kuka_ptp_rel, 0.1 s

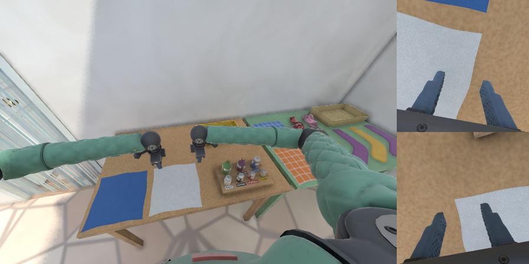R joints 60 44 -81 123 58 -90 -12, 614 -119 116, 12 -1 -99, -99 3 -12, 49. L joints 73 43 -96 122 -118 80 -10, 620 104 115, 13 0 -99, 99 -2 13, 50. Torso joints 789. Base. Head -12 42. Camera 145 -18 754, 72 -15 -68, -21 -98 0

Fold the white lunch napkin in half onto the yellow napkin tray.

R: PTP_REL {A1 -0.72, A2 -0.55, A3 -0.50, A4 1.36, A5 0.17, A6 -0.70, A7 2.02}
R: GRIP(50.9)
L: PTP_REL {A1 -0.58, A2 1.29, A3 -0.43, A4 1.84, A5 0.16, A6 0.06, A7 0.29}
L: GRIP(51.1)
